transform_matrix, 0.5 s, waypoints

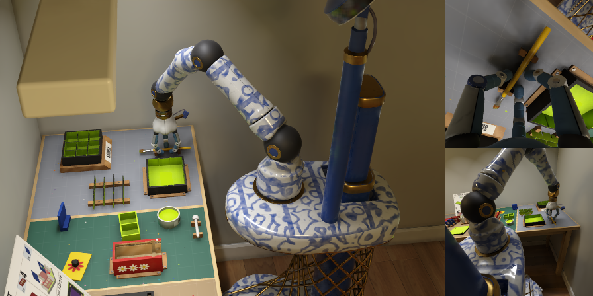R 393 -374 23, -2 0 -100, 0 100 0, 25, tips 0 -21 146, 17 10 146, -17 10 146. Base. Camera 423 1366 1331, -11 -79 -60, -99 13 1
matrix: -1.000 -0.004 -0.017 0.393 -0.004 1.000 0.000 -0.374 0.017 0.001 -1.000 0.023; gripper: 0.025; thumb: 0.000 -0.021 0.146; index: 0.017 0.010 0.146; middle: -0.017 0.010 0.146
base: 0.000 0.000 0.000

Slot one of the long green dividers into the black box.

matrix: -1.000 0.005 -0.017 0.394 0.005 1.000 0.000 -0.374 0.017 0.000 -1.000 0.049; thumb: 0.000 -0.020 0.147; index: 0.018 0.010 0.147; middle: -0.018 0.010 0.147
